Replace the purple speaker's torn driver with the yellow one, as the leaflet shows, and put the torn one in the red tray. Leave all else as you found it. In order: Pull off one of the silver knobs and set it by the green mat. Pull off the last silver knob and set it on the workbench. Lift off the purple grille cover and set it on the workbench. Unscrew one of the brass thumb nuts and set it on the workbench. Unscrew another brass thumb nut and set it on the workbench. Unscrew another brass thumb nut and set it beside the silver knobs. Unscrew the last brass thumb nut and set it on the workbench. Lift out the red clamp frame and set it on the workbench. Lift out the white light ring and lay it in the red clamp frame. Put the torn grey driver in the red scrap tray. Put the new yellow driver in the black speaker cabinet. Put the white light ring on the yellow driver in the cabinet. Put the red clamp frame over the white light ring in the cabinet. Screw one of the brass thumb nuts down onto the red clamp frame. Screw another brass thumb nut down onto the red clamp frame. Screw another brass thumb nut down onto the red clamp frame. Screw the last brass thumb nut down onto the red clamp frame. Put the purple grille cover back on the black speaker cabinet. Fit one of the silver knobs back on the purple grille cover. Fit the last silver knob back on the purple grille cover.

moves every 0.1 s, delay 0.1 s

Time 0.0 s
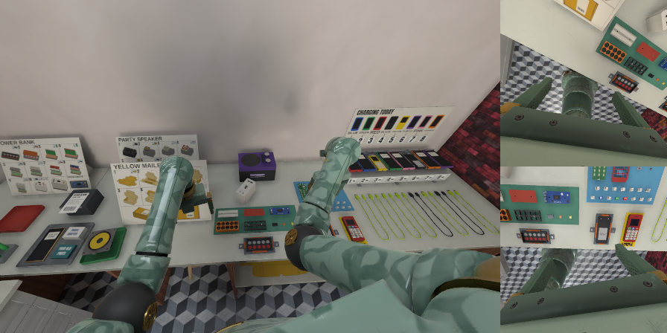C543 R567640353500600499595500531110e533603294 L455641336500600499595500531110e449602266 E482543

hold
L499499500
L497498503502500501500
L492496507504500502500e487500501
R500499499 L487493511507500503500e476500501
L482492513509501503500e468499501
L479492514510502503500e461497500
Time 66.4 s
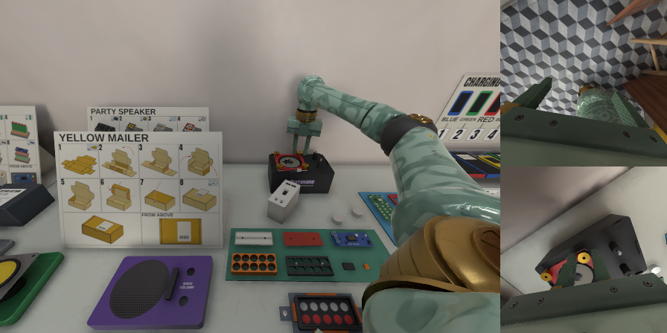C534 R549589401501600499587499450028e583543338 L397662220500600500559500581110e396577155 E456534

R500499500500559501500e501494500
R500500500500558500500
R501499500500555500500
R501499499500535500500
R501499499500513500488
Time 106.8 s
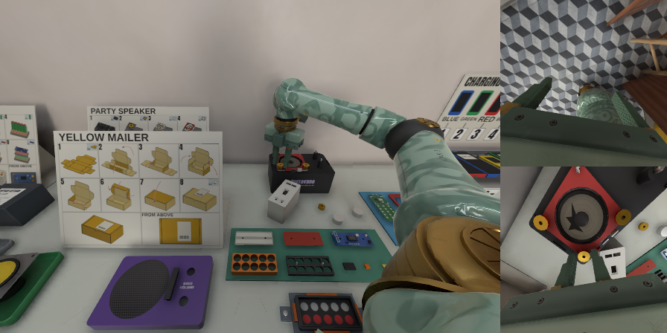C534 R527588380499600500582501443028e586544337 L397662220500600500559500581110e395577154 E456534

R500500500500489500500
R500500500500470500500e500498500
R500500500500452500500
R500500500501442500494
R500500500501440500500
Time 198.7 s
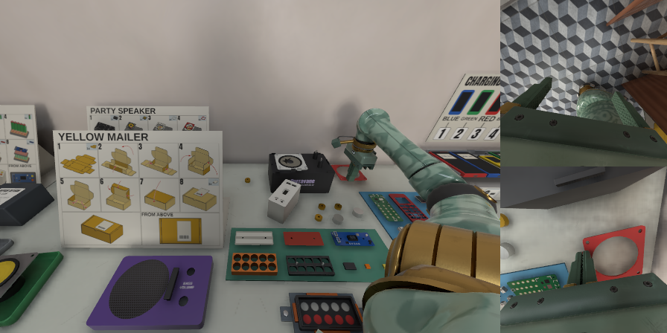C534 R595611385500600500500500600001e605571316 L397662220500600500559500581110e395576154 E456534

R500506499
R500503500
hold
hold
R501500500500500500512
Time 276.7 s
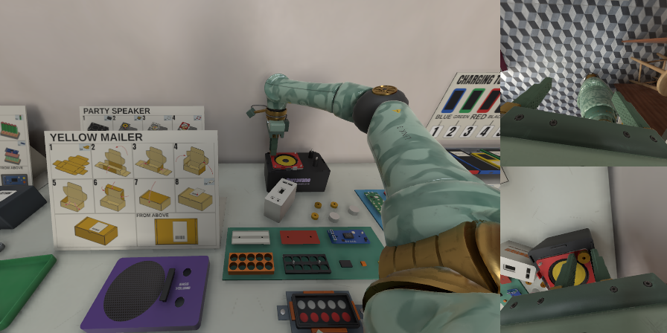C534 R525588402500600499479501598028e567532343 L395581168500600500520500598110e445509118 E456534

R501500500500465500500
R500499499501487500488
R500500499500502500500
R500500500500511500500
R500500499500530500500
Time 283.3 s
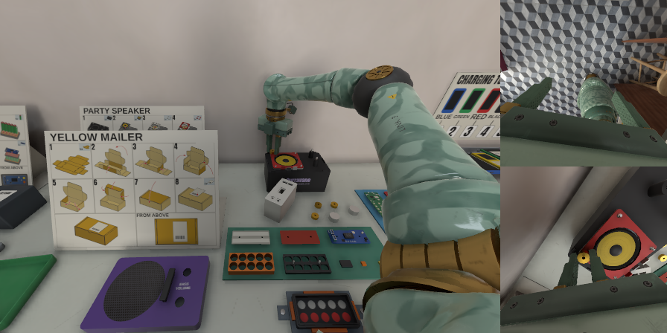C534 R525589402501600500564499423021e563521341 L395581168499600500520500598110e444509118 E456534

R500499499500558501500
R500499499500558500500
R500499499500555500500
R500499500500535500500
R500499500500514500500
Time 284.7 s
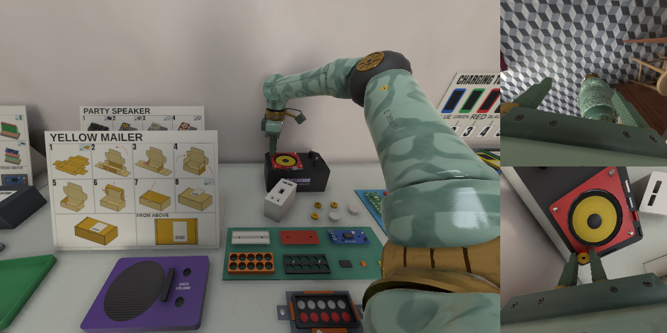C534 R525589402500600500476500403031e559516340 L395582168500600500520500598110e445509118 E456534

R500499500500470500500
R500500499500453500500
R501500499500444500500
R501500500500441500500
R500499500500441500500
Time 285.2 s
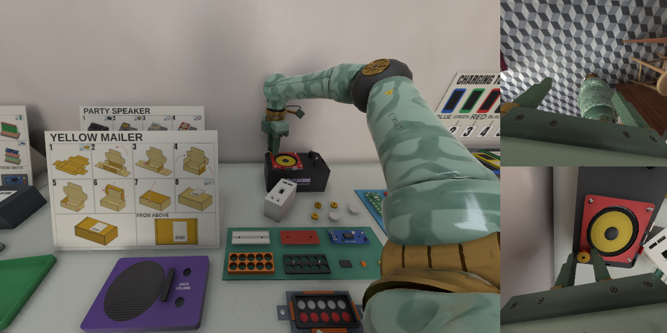C534 R525588402500600500554500416028e562520341 L395582168500600500520500598110e444509118 E456534

R500500500500441500500
R500500499500442500500e506511502
R501500500500442500500
R500500500500442500500
R500499500501442500500
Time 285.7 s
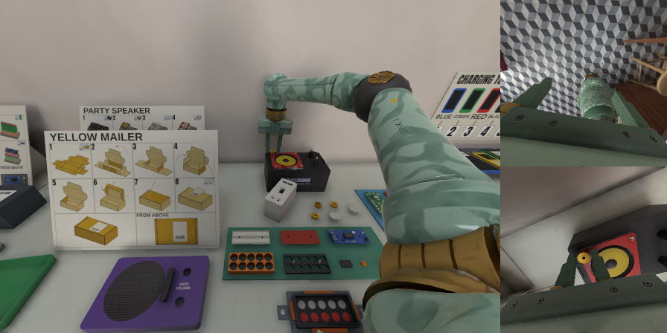C534 R525588402500600499600500507028e565525342 L395581168500600500520500598110e445508118 E456534

R500499499501441500500
R500500499500441500500
R500500500500441500500e503510503
R500500500500441500500
R501500500500442500500
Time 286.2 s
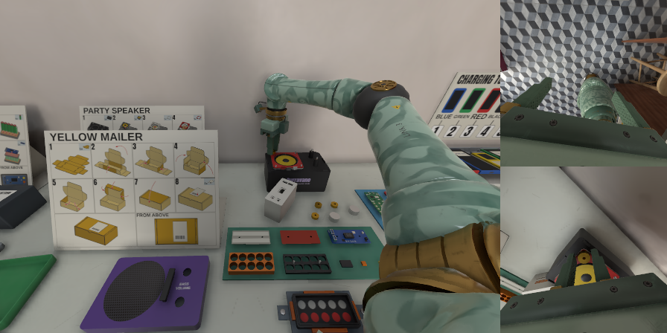C534 R525588402500600499531501595028e566529343 L395581168500600500520500598110e445508118 E456534

R501499499500442500500
R500499499501442500500
R500500500501445500500
R500500500500464500500
R500500500500487500488
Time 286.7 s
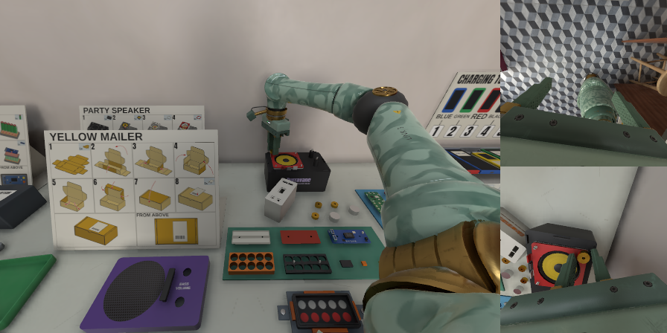C534 R525588402500600499450501586028e567532343 L395581168500600500520500598110e445508118 E456534

R500500500500502500500
R500499500500511500500
R500499500500530500500
R500499500500548500493
R500499500500557500500e499496498
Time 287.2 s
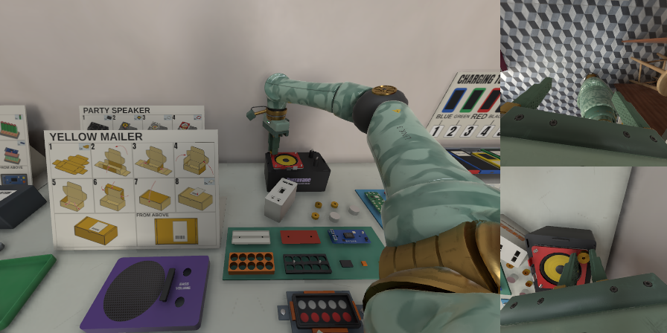C534 R525588402500600499487501599021e566530343 L395581168500600500520500598110e445508118 E456534

R500499500500559500500
R500499500500559500500
R500499500500559500500
R500499500500559500500
R500499500500559500500
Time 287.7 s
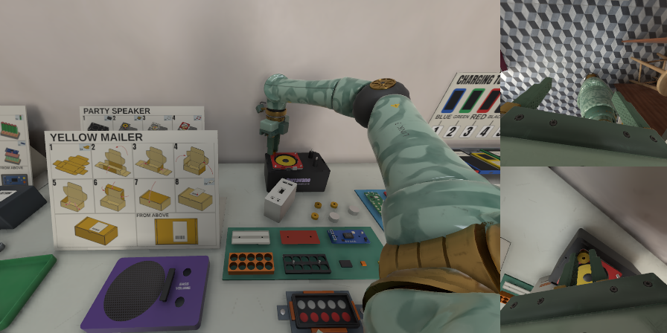C534 R525589402500600500581500558021e565527342 L395581168500600500520500598110e445509118 E456534

R500499499500558500500e497494500
R500499499500558500500
R500499499500558500500
R500499499500559500500
R500499499499559500500
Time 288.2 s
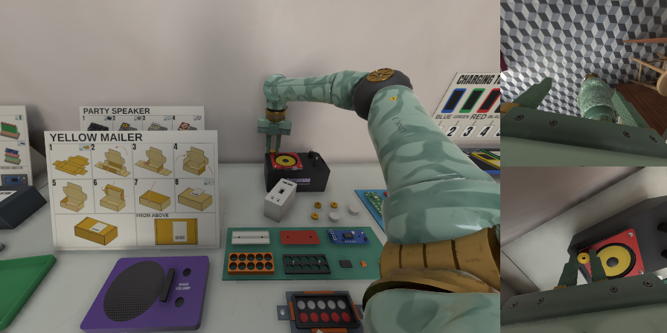C534 R525589402501600500590499457021e563522342 L395581168499600500520500598110e445509118 E456534

R500499500500559501500
R500499500500558500500e498497499
R500499500500558500500
R500499500500559500500
R500499500500555500500
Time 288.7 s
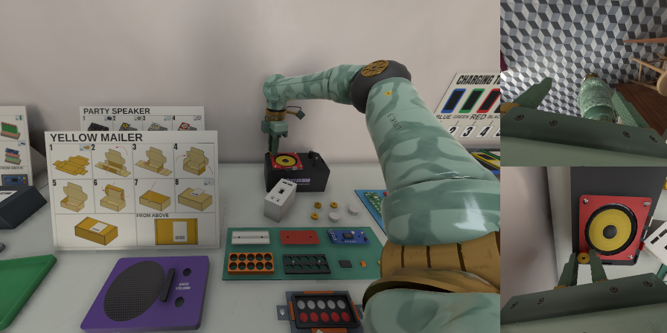C534 R525589402500600499506499400021e560519341 L395582168499600500520500598110e444509118 E456534

R500499500500535500500
R500499500500513500500
R500499500500502500500
hold
R500499500500499500510
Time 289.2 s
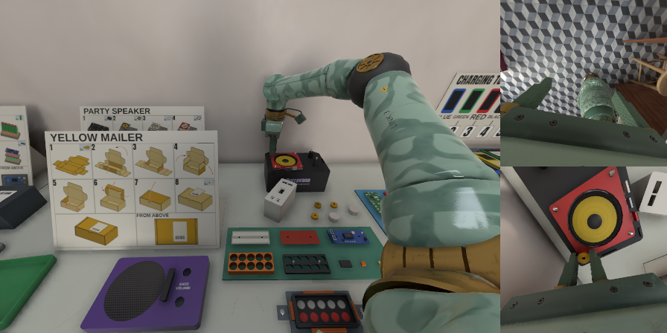C534 R525589402500600499474499403021e559517340 L395582168500600500520500598110e444509118 E456534

R500499500500496500507
R500499500500489500500
R500500499500470500500
R500500499500452500500
R500500500500443500500
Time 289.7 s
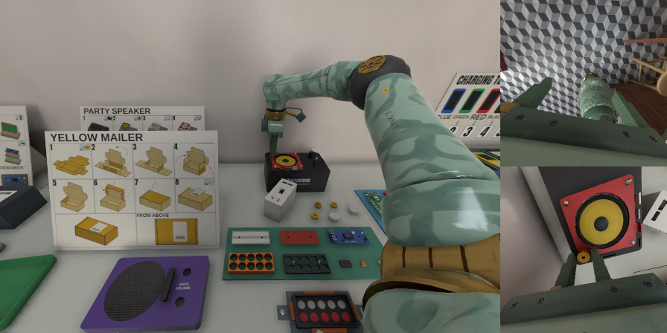C534 R525589402500600499515499401028e561519341 L395582168500600500520500598110e444509118 E456534

R501500500500442500500e509514503
R501499500500441500500
R501499500500441500500
R500499499500441500500
R500500499500442500500
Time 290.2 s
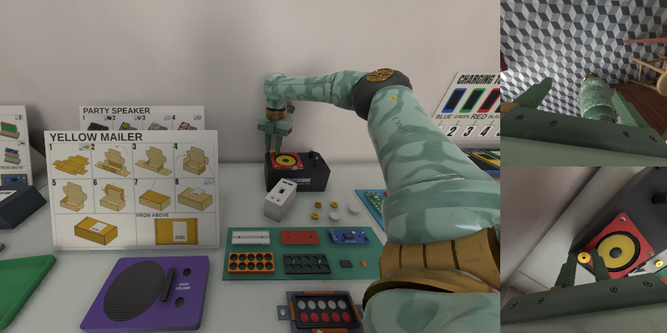C534 R525588402500600499594499465028e564524342 L395581168500600500520500598110e445508118 E456534

R500500500500441500500
R500500500500441500500
R500500499500442500500
R501500499500442500500
R500499500500441500500e504510502
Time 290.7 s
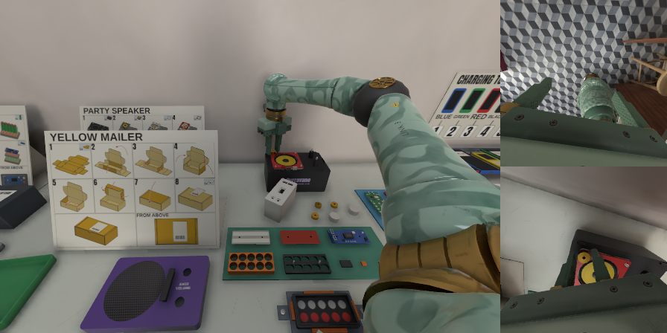C534 R525588402500600499576500565028e566528343 L395581168500600500520500598110e445509118 E456534

R500500500500441500500
R500500500500441500500
R500499500500441501500
R501499500501441500500
R500500500501446500500
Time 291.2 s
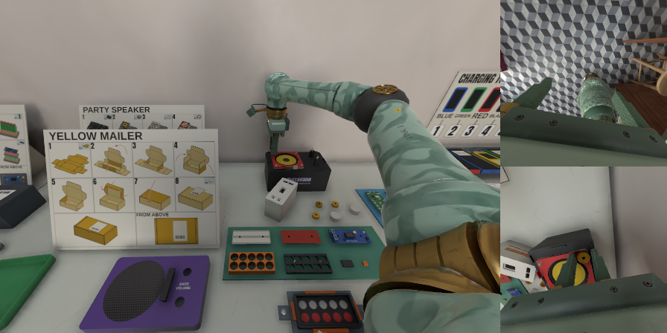C534 R525587402500600499478501598028e567531343 L395580167500600500520500598110e445508118 E456534

R500500500500465500500
R501500499500487500488
R500499499500502500500
R500499500500511500500
R500500500500530500500
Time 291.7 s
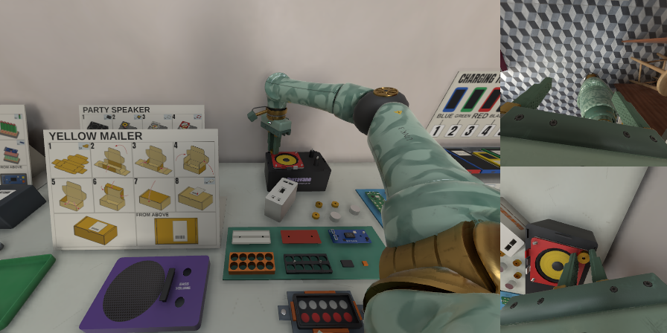C534 R525588401500600499455501589021e567531343 L395580167500600500520500598110e445508118 E456534

R500500500500548500500
R500499500500557500493
R500499500500558500500
R500499500500559500500
R500499499500559500500
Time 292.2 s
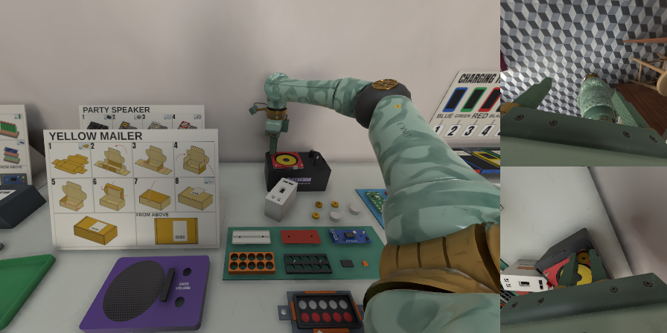C534 R525588402500600500549500587021e566527342 L395580167500600500520500598110e445508118 E456534

R500499499500559500500e498493499
R500499499500558500500
R500499499500559500500
R500499499500559500500
R500499499500559500500
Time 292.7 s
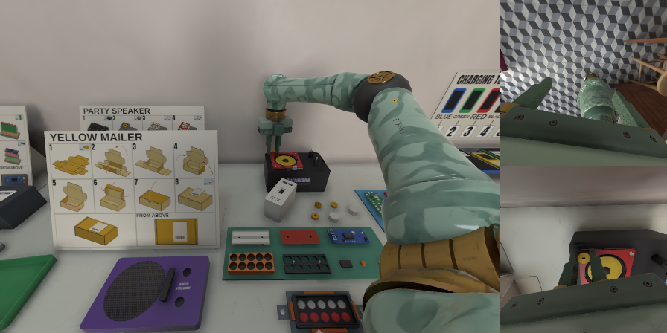C534 R525589402501600500600499498021e564523342 L395581168500600500520500598110e445509118 E456534

R500499499500558501500e497493499
R500499499500558501500
R500499499500559501500e498495499
R500499499500559500500
R499499499500559500500e496495499
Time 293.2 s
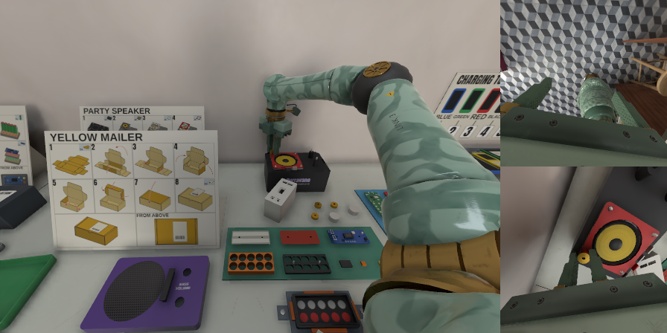C534 R525589402501600500547500411021e562520341 L395581168500600500520500598110e445509118 E456534

R499499499500559500500
R500499500500555501500
R500499500500535501500
hold
hold
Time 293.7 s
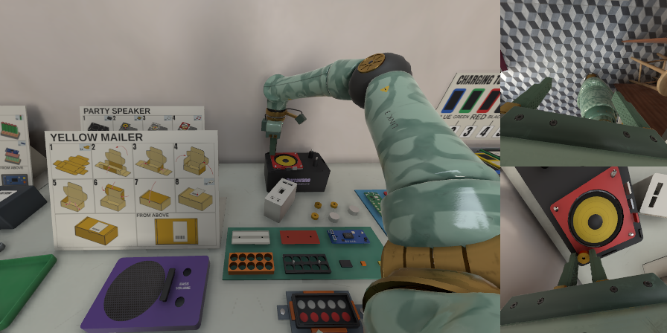C534 R525589402500600500474500403021e559517340 L395582168500600500520500598110e445509118 E456534

R499499500500500500500
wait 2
R500499500500496500510
R500499500500488500507
R500499499500470500500
R501500499500451500500
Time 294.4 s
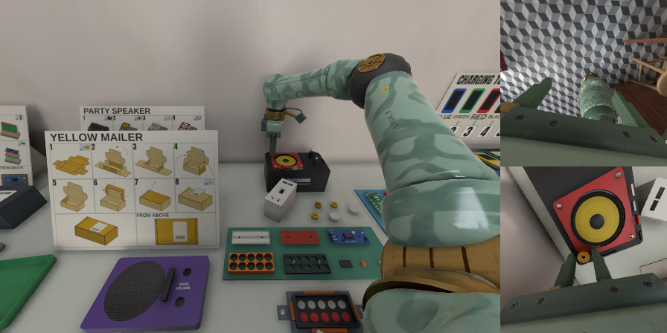C534 R525588402500600500495500400028e560518341 L395582168500600500520500598110e445509118 E456534

R501500500500442500500
R500500500500440500500
R500500499500440500500
R500499499500440500500
R501500500500440500500
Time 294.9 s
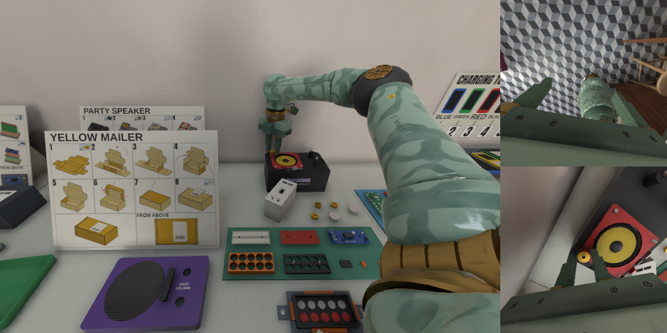C534 R525589402500600499586500448028e563523342 L395582168500600500520500598110e445509118 E456534

R500500500500440500500
R500500500500440500500
R500499500500439500500e505512502
R501499500500439500500
R501500499500441500500
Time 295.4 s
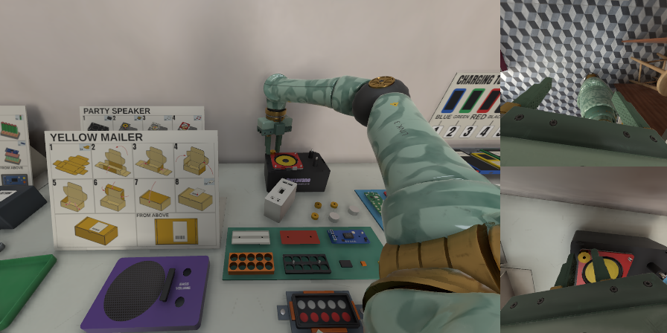C534 R525588402500600499585500553028e566528343 L395581168500600500520500598110e445509118 E456534

R500500499501440500500
R500500500501444500500
R500500500500464500500
R500499500500486500500
hold
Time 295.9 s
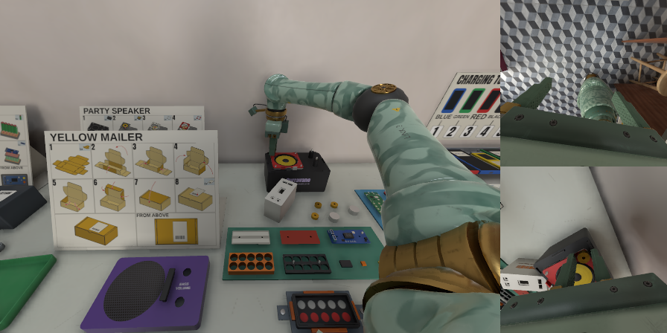C534 R525589402500600500525500597028e566530343 L395581168500600500520500598110e445509118 E456534

hold
R500500500500501500472
hold
hold
hold
R500500499500503500500
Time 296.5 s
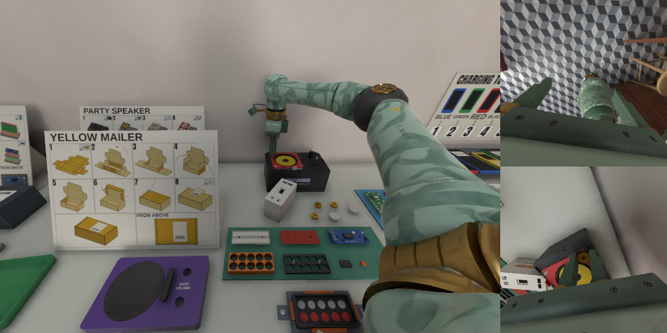C534 R525588402500600500526500597021e566530343 L395581168500600500520500598110e445509118 E456534

R500500499500518500500
R500500499500534500500
R500500499500542500500e500498501
R500500499500544500500
R500500499500544500500
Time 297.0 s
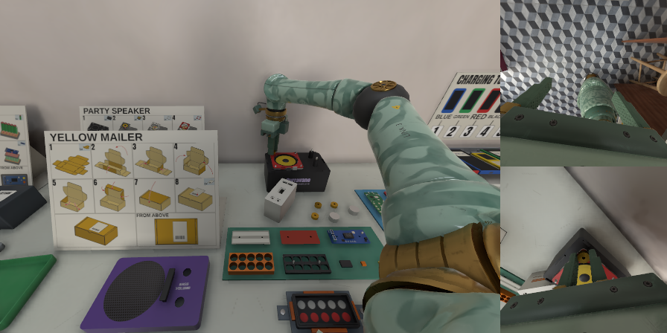C534 R525588402500600500568500574021e566528343 L395581168500600500520500598110e445509118 E456534

R500500499500545500500
R500500499500545500500
R500500499500544500500
R500500499500542501500
R500500499500540501500
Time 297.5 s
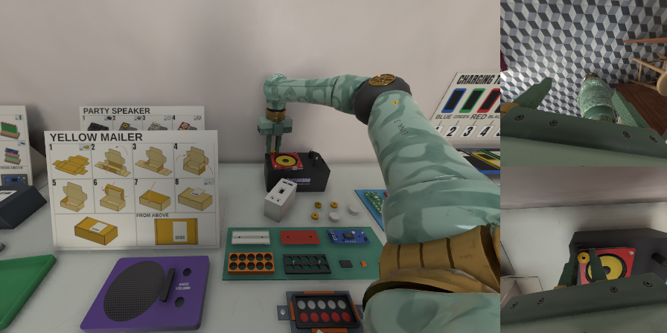C534 R525589402501600500600499503021e565525342 L395581168500600500520500598110e445509118 E456534

R500500499499539500500e497498500
R500500499499539500500
R500500499500539500500
R500500499500536500500
R500500500500523500500
